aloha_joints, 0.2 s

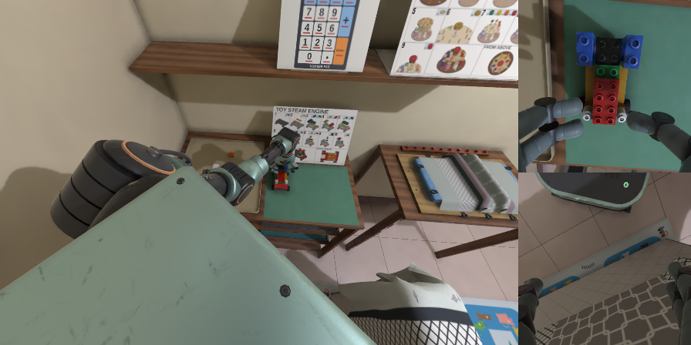R joints -29 11 64 16 -36 -23, 103 -331 688, 0 0 -100, 97 26 0, 126, tips 0 -75 146, 12 74 147, -12 74 147. L joints 29 10 52 8 -81 125, 561 335 913, 2 2 -100, 66 -76 0, 40, tips 0 29 129, 12 -28 130, -12 -27 130. Torso joints 935. Base. Head 44 56. Camera 104 49 1685, 40 39 -83, 69 -72 0
[0.506, 0.172, 0.913, 0.133, -1.406, 2.182, 0.31, 0.000, 0.029, 0.129, 0.012, -0.028, 0.130, -0.012, -0.027, 0.130, -0.507, 0.192, 1.120, 0.283, -0.621, -0.397, 1.00, 0.000, -0.075, 0.146, 0.012, 0.074, 0.147, -0.012, 0.074, 0.147, 0.935, 0.000, 0.000, 0.000, 0.766, 0.975]

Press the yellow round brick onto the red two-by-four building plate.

[0.498, 0.177, 0.964, 0.138, -1.452, 2.186, 0.31, 0.000, 0.029, 0.129, 0.012, -0.028, 0.131, -0.012, -0.028, 0.130, -0.506, 0.192, 1.118, 0.283, -0.622, -0.397, 1.00, 0.000, -0.075, 0.146, 0.012, 0.074, 0.147, -0.012, 0.074, 0.147, 0.935, 0.000, 0.000, 0.000, 0.764, 0.975]
